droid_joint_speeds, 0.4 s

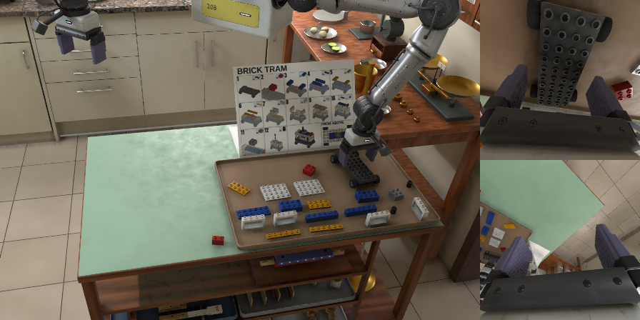R joints 99 28 -88 82 97 -98 54, 593 -140 437, 0 0 -100, 0 -100 0, 94. L joints 8 98 -77 122 43 -30 99, 148 504 65, 0 -1 -100, 72 -69 1, 87. Torso joints 468. Base. Camera 1385 711 958, -71 -36 -61, -47 88 4

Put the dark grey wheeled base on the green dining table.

[0.00, 0.00, 0.00, 0.00, 0.00, 0.00, 0.00, 0.00, -0.01, -0.15, -0.02, -0.13, -0.07, 0.00, 0.04, 0.15, 0.000, 0.000, 0.000, 0.000]
